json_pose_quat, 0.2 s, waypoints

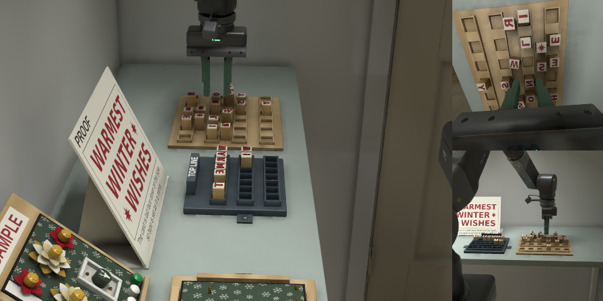R 567 -284 66, 0 1 -100, 100 0 0, 27. Base. Camera 501 1077 597, 3 -90 -44, -100 -4 1
{"arm": {"position": [0.567, -0.284, 0.066], "rotation": [0.003, -0.707, -0.707, -0.002], "gripper": 0.027}, "base": [0.000, 0.000, 0.000]}

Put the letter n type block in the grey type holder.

{"arm": {"position": [0.570, -0.294, 0.060], "rotation": [0.000, -0.707, -0.707, -0.001]}}
